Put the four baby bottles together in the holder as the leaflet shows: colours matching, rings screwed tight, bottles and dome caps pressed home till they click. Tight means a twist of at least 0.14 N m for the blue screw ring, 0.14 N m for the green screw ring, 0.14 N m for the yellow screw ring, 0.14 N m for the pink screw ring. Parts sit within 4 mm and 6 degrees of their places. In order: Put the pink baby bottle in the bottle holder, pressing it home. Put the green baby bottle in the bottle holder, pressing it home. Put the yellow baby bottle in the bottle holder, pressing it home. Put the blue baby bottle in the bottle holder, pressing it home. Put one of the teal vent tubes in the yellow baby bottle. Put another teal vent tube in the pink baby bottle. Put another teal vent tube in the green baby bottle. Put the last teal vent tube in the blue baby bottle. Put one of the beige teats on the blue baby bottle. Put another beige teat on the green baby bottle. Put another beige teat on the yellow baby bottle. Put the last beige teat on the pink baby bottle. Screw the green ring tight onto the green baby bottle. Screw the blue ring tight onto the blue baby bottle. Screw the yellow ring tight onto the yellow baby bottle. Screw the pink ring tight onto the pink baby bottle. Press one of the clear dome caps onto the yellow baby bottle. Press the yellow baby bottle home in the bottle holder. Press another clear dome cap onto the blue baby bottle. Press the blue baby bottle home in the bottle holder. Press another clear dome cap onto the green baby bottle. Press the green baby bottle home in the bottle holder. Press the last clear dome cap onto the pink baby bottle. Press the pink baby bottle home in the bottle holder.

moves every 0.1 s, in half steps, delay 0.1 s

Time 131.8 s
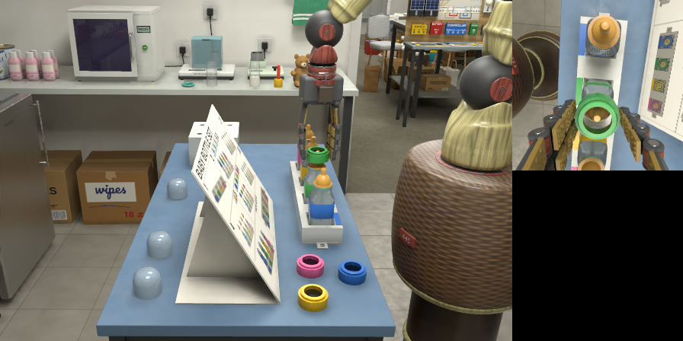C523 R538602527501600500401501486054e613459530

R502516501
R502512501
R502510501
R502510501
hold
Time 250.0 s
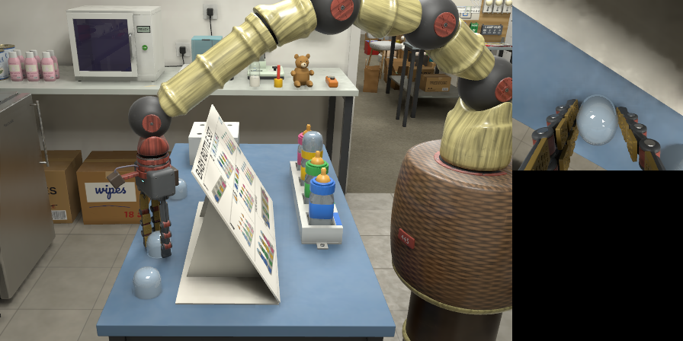C523 R450637481500600500558500418049e539516505

R502478501
R502454501500498500500
R502418501500490500500
R506398502500480500500
R504382501500474500500
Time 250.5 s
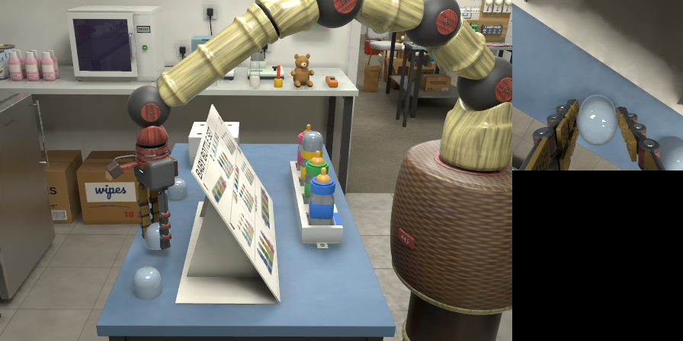C523 R450629481500600500560500420048e541512505

R506380502498472499500
R506380502499472497500
R507380505501470498500
R511380505501470498500
R514380505500472500500
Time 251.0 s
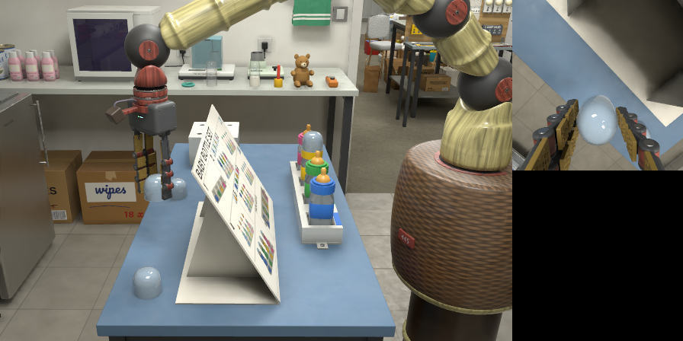C523 R451601481500600500577500436048e548498507

R519380504500472500500
R523380506501472498500
R529382508501470498500
R538390509501472498500
R554404513499472497500
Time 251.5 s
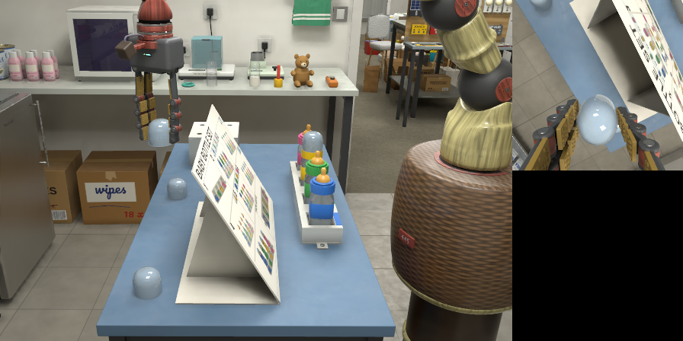C523 R455571482499600500590501457048e557486510

R573422517499472497500
R592464522500474500500
R602502525500474500500
R607528525501472498500
R607534525501472498500
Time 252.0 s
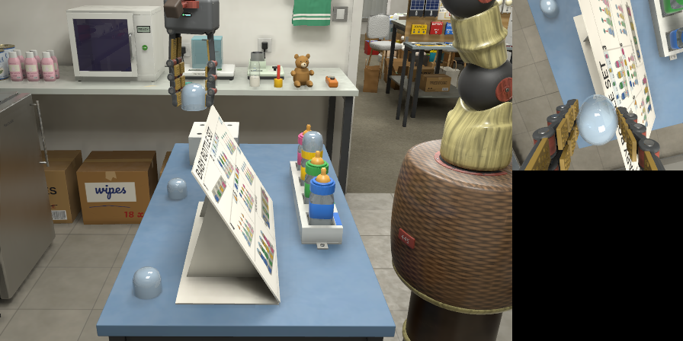C523 R474558486499600500598501480048e575470514

R608538524501474498500
R609538525499478497500
R611534526499486497500
R611534526
R609536525
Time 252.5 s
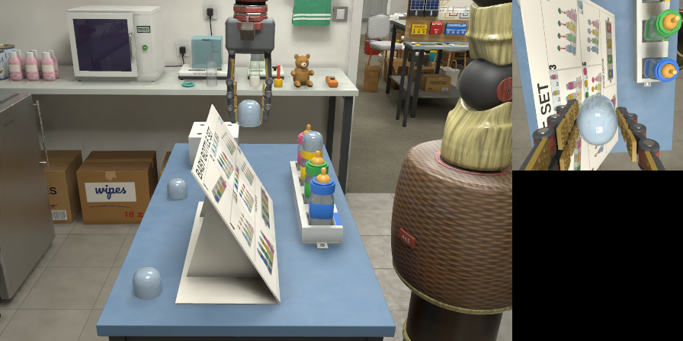C523 R501568492500600500600500500048e595461520

R608538526
R607540525
R604544526
R593552523
R577558519
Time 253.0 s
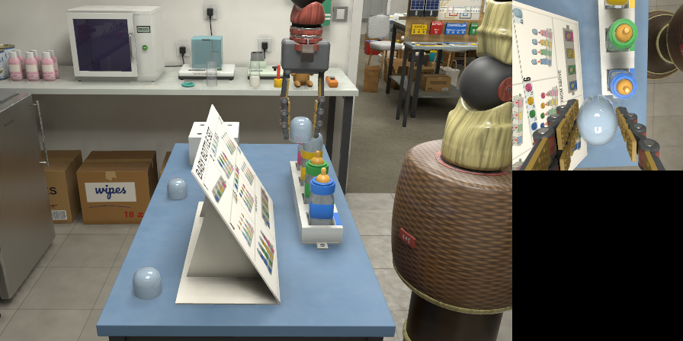C523 R527578498500600500600500500048e614456525

R550552513
R527542507
R509522504
hold
hold
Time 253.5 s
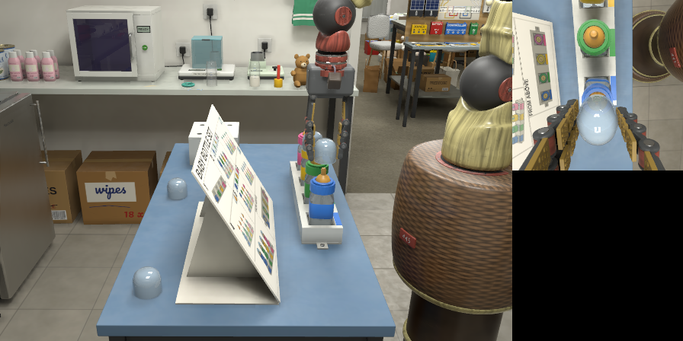C523 R539591500501600500600499500048e617457525

hold
hold
R501514503
R501532503
R501546503
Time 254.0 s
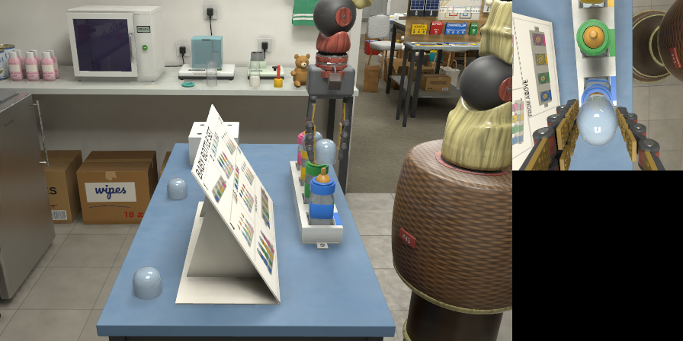C523 R539591500500600500600500500048e617457525

R501544503
R502536504
R502524504
R502516504
R503514502
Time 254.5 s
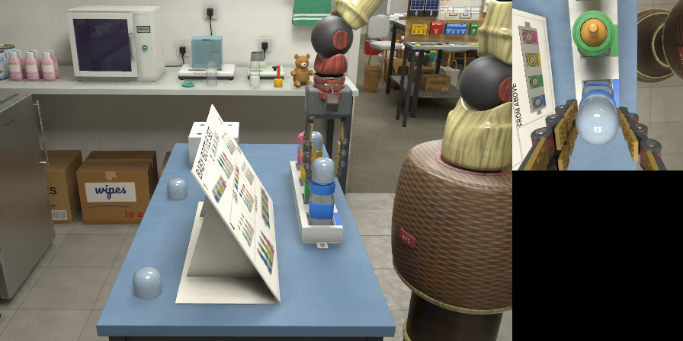C523 R539601500501600500600499500051e610460523

R502514501
R502514501
R502514501500500500500
hold
hold
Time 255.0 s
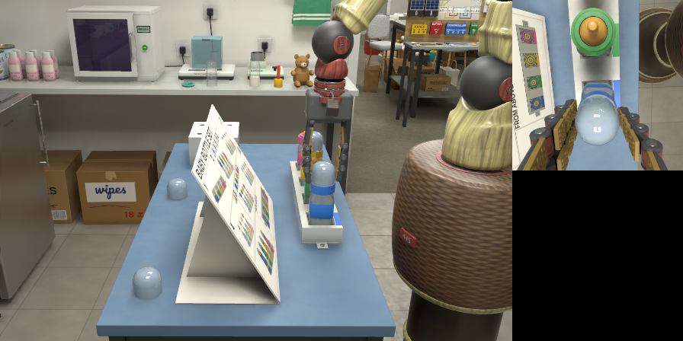C523 R539603500500600500600500500052e609460523

R502508501
R503502502
R503498502
R502494501
R502492501
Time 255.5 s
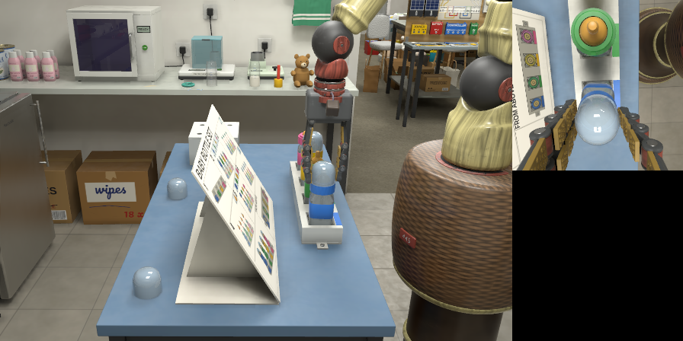C523 R539603500500600500600500500053e609460523

R502490501
hold
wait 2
R502498504500500500517
R502500504
hold
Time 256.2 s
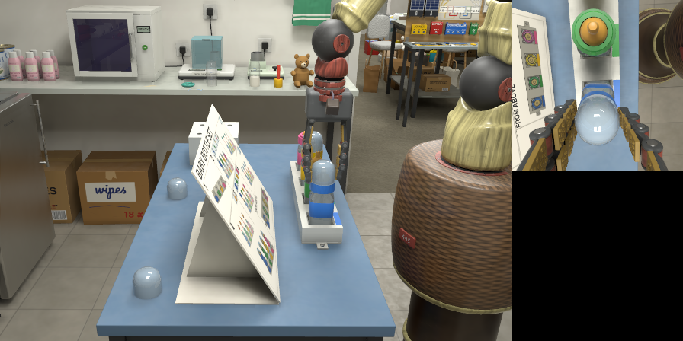C523 R539603500500600500600500500053e610460523

hold
hold
hold
hold
R502498501
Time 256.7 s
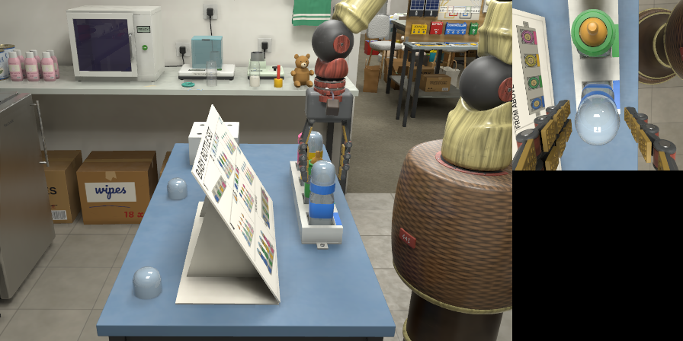C523 R539603501500600500600500500070e610460523

hold
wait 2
R502510501500504500500
R502526501500510500500
R502550501500512500500
R500560500499510502500
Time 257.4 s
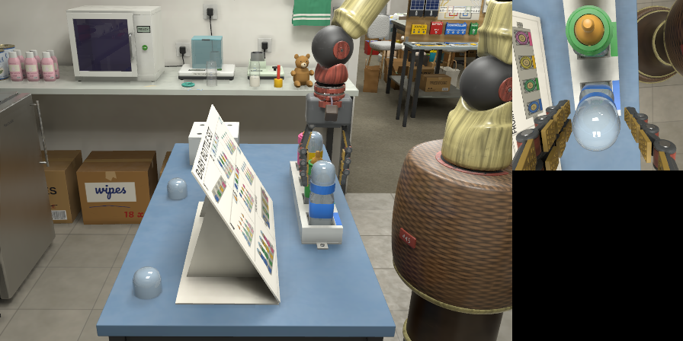C523 R539607500500600501600500496070e607461522

R503564502
R501552503
R502538504
R502524501
R503512502
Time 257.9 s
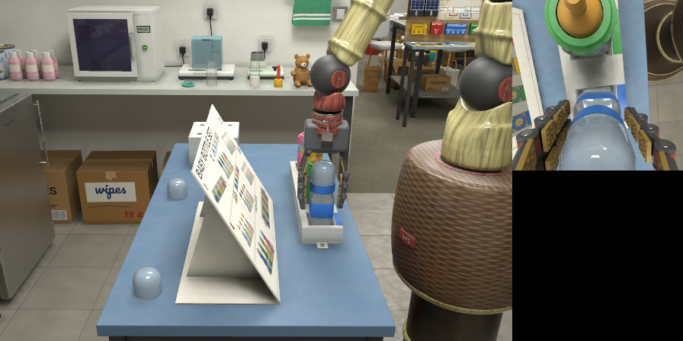C523 R539620500500600500600500493070e598466519

hold
hold
R502496501500500500470
hold
hold
R501498503
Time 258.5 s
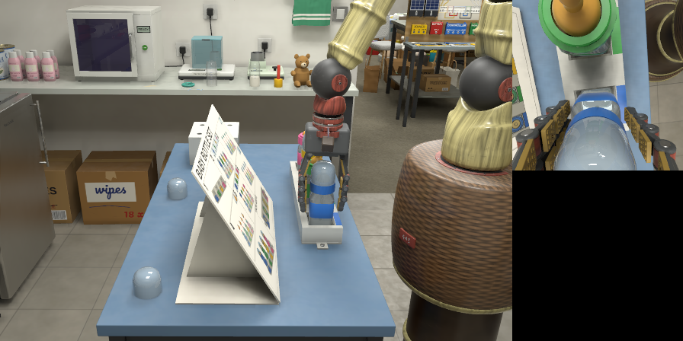C523 R539622500500600500600500493070e597467519

hold
hold
hold
hold
hold
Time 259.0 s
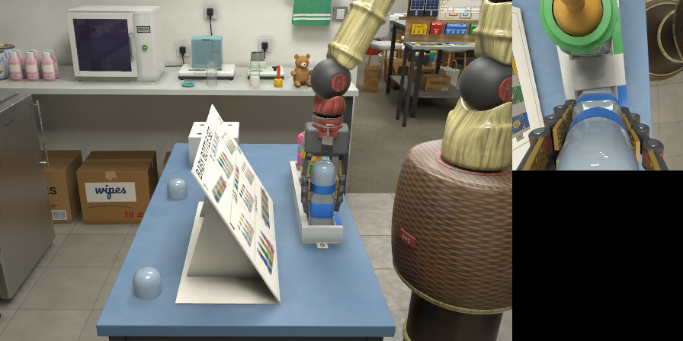C523 R539622500500600500600500493054e597467519

hold
hold
hold
R502498501500492500500
R502498501500486500500
R502498501500488500500
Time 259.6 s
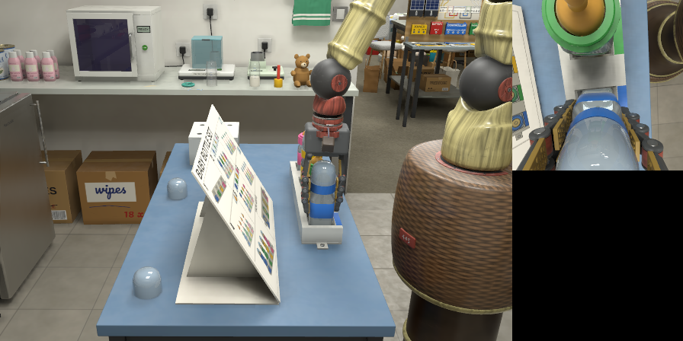C523 R539622500500600500600500496053e597467519

R501498503500494500500
R502500504
hold
hold
R502502501
R502510501
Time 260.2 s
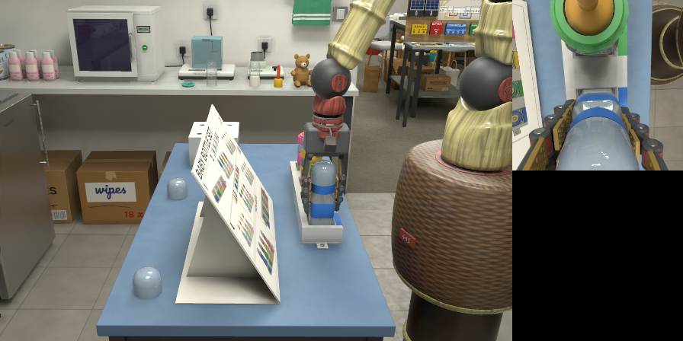C523 R539622500500600500600500500053e597467519

R502516501
R503518502
hold
R503516502
hold
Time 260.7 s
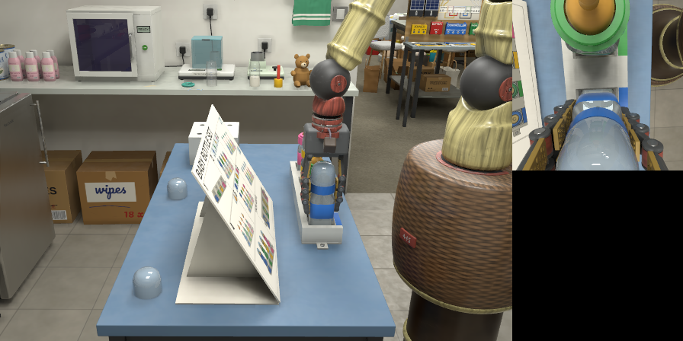C523 R539622500500600501600500500053e595468518

hold
R503510502
R503504502
R503500502
R503496502
R503494502
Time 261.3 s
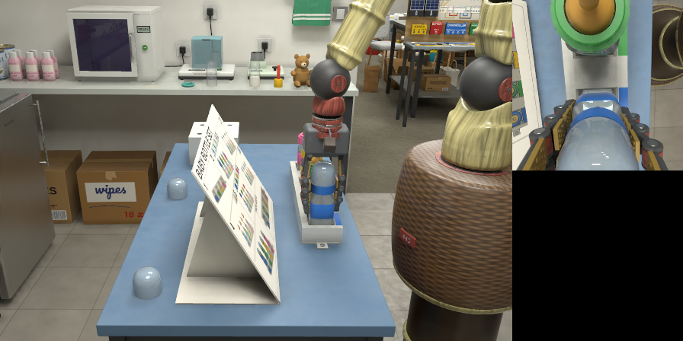C523 R539622500500600501600500500053e596468519

R503492502
hold
hold
R503494502500500500519
R503496502
hold
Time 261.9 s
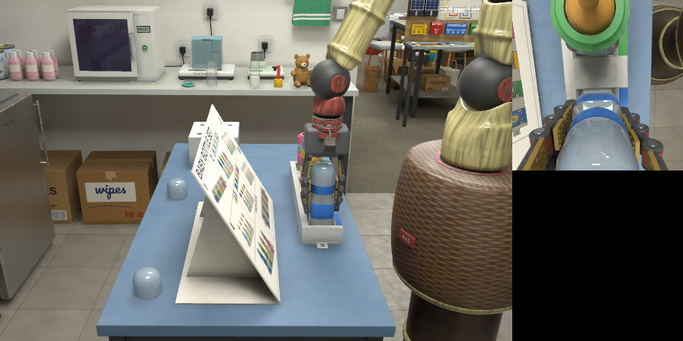C523 R539622500500600501600500500053e596467519

hold
hold
R499498502
hold
hold
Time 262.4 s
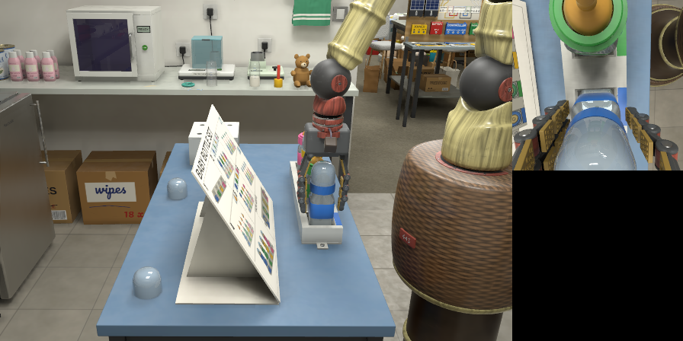C523 R539622500500600501600500500072e596467519

hold
R502476501
R502452501
R502418501
R503398502500500500506
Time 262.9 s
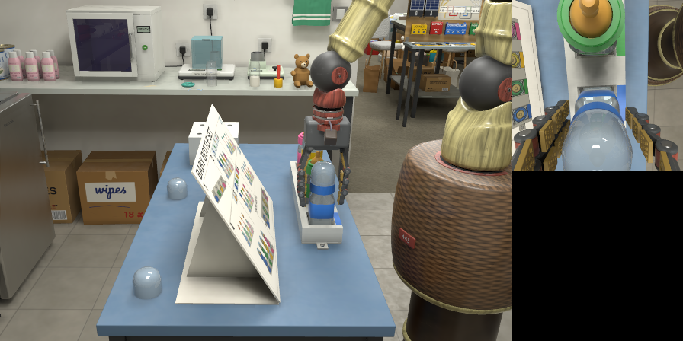C523 R539616500500600501600500500072e599465520

R499382502500498500500
R499380502498494499500
R492378497498488499500
R486380493501482498500
R470384484501478498500
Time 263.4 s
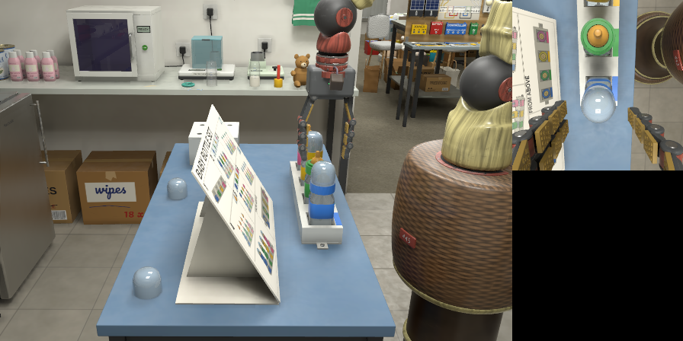C523 R538588500499600500600501506078e617457525

R455392474501478498500
R436410463499478497500
R421428452501478498500
R408454446501476498500
R402470442500476500500
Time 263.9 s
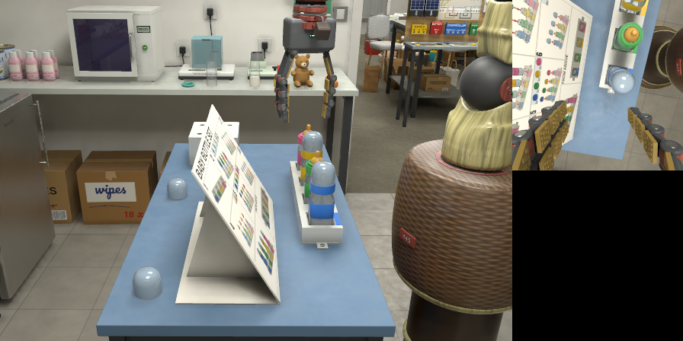C523 R524565491500600501597500525078e616455524

R400480440498478499500
R400482440497478501500
R400482440499478502500
R401482439499478502500
R401482439499478502500
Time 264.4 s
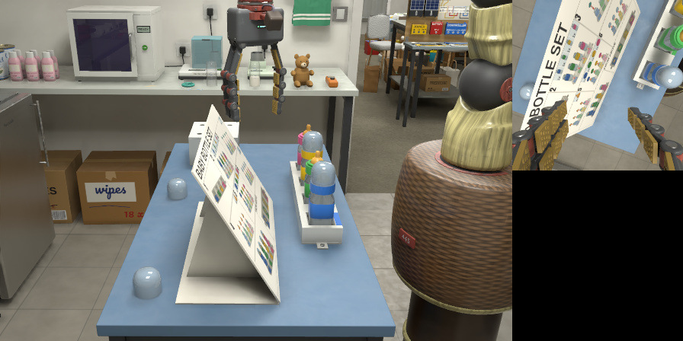C523 R498561475501600501590499543078e594461514

R400484440499478502500
R399484442498476503500
R400486440498476503500
R402496442499478502500
R405514444499478502500
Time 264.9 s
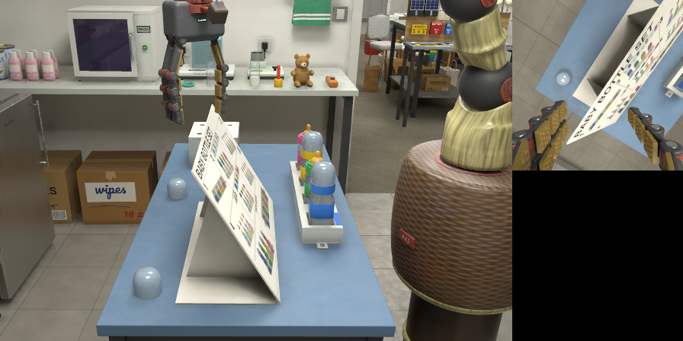C523 R473557460501600501580499560078e571475503

R417548452499480502500
R434580462499484502500
R455602474
R468610483498496503500
R478614490
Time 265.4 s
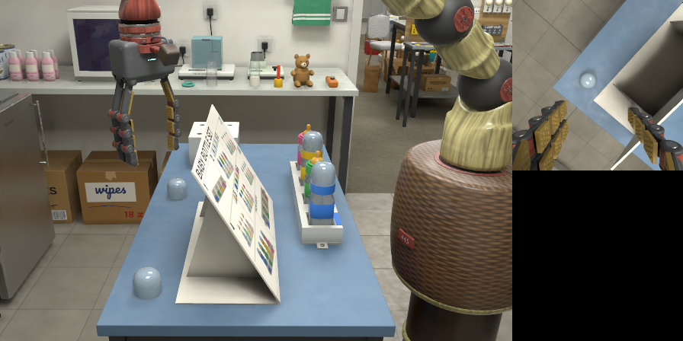C523 R455573449501600501571498570078e552497493

R485616494
R491620496
R492620497
R497614501
R499602502
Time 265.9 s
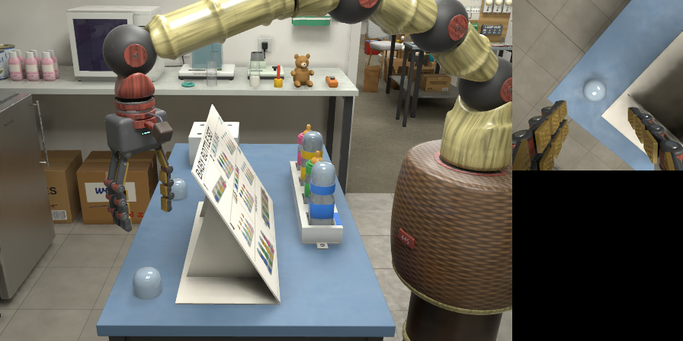C523 R452603447501600500571499570078e546509490

R501578503
R503556502
R502526504
hold
R502496504
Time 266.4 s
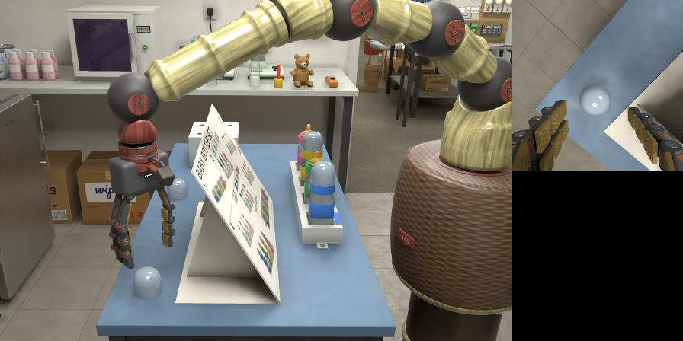C523 R451619446500600500571500570078e543517489

hold
hold
R499512502
R496528499
R497550501
R497560501
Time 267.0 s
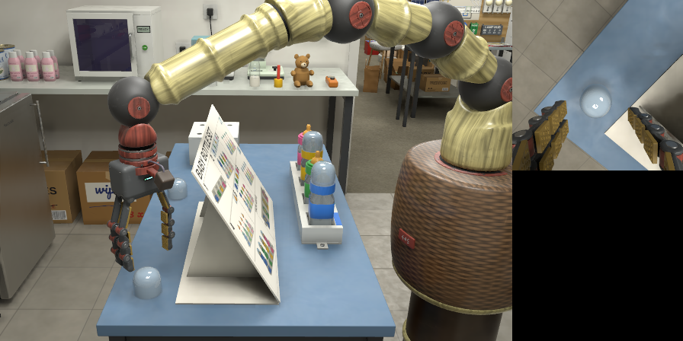C523 R451621446500600500571500570078e542519488

R501560503
R502548504500500500462
R502532504
R503522502
R503510502
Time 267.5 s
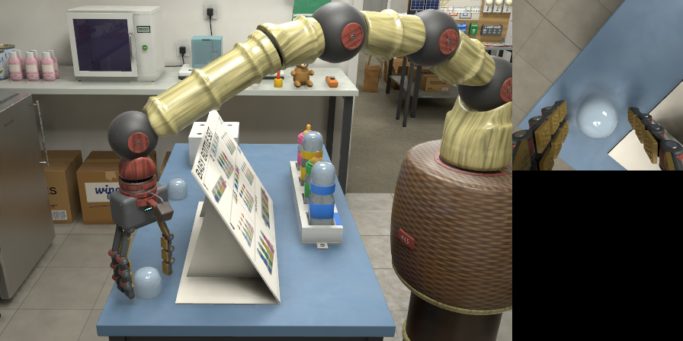C523 R450635446501600501571499570078e540527487

R503502502
hold
hold
hold
hold
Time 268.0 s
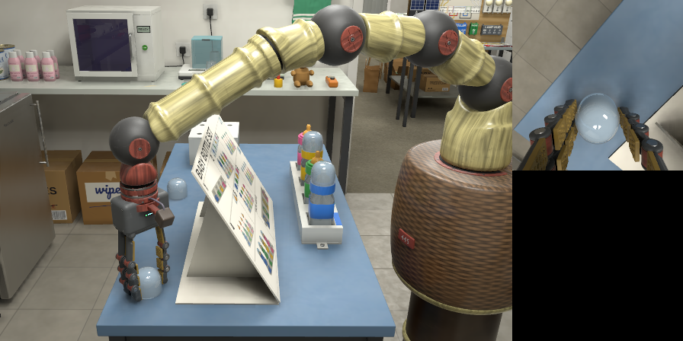C523 R450637446500600500571499570052e540528487

hold
hold
hold
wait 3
R504498505
hold
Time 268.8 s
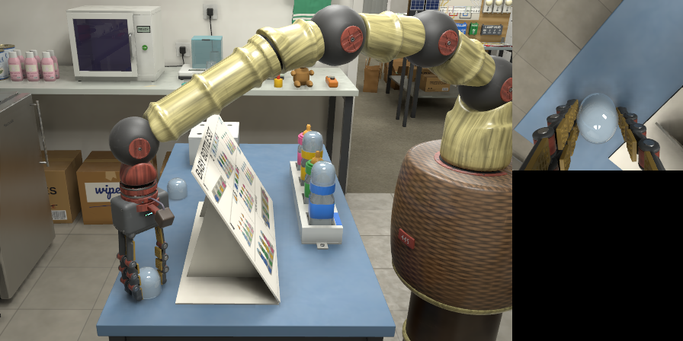C523 R450637446500600500571499570048e540528487

hold
hold
R502476504
R502452504
R501414503
R505394503
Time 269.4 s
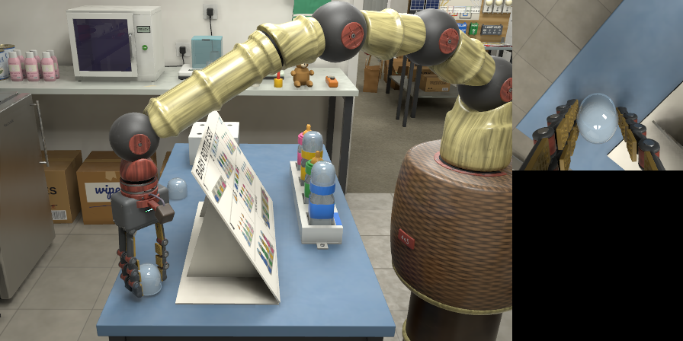C523 R450633446500600500571500570048e540525488

R507378505
R507376507
R510376510
R512378514
R516376516
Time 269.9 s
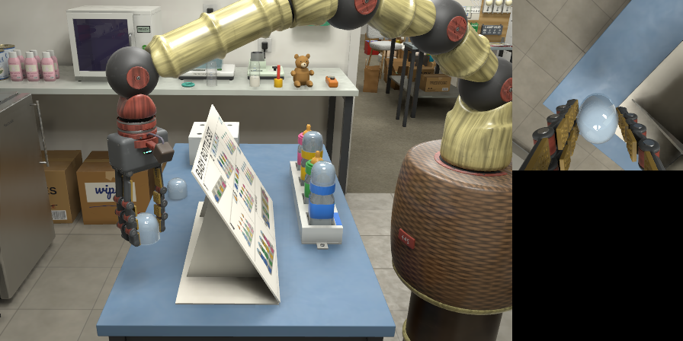C523 R452606447500600500571500570048e545511490

R520378521
R524380524500498500500
R533382530500494500500
R541388539500488500500
R552398548501482498500
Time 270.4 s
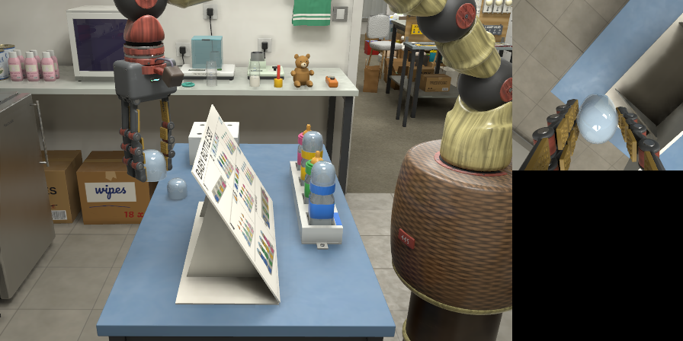C523 R457576452499600500570501572048e554495495

R565418560501478498500
R576440570501478498500
R584470578501478498500
R587496582501478498500
R588516583501478498500
